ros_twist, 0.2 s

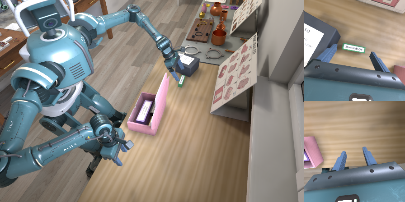R 397 -329 127, 17 1 -99, 0 -100 -1, 50. L 545 282 72, 49 -6 -87, -12 -99 0, 101. Base. Camera 637 -658 862, -19 65 -74, 97 23 -5

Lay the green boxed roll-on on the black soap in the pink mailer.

right_twist: {linear: {x: 0.000, y: 0.000, z: 0.000}, angular: {x: 0.00, y: 0.00, z: 0.00}}
right_gripper: {position: 0.050}
left_twist: {linear: {x: 0.008, y: -0.003, z: -0.011}, angular: {x: 0.00, y: 0.00, z: 0.00}}
left_gripper: {position: 0.101}
cmd_vel: {linear: {x: 0.000, y: 0.000}, angular: {z: 0.00}}
